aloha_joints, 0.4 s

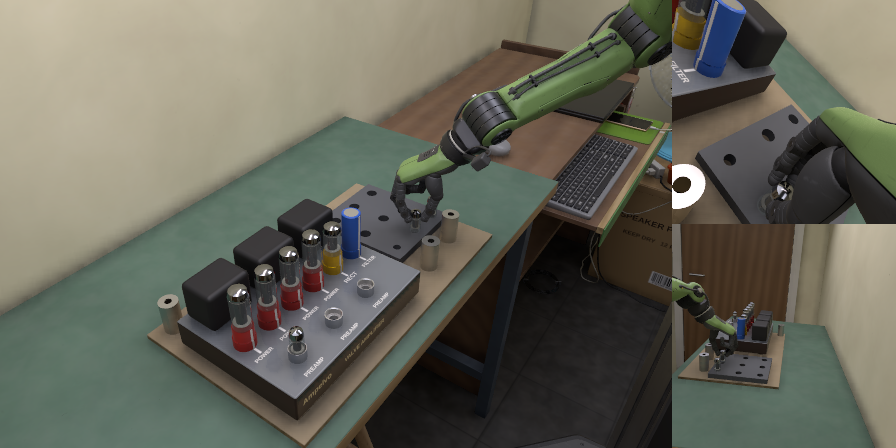R joints -29 33 103 -44 52, 317 -372 64, 0 0 -100, 88 -47 0, 13, tips 15 30 124, 24 58 126, 6 59 125, -10 40 61. Torso joints 912. Base. Camera 635 435 653, -17 -80 -58, -98 21 -1
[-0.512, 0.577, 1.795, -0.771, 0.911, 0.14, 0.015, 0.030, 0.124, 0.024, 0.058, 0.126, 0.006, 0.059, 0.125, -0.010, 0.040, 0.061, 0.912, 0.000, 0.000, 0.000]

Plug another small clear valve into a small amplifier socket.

[-0.377, 0.476, 1.846, -0.926, 0.676, 0.00, 0.016, 0.040, 0.121, 0.022, 0.052, 0.123, 0.006, 0.054, 0.123, -0.010, 0.041, 0.058, 0.912, 0.000, 0.000, 0.000]
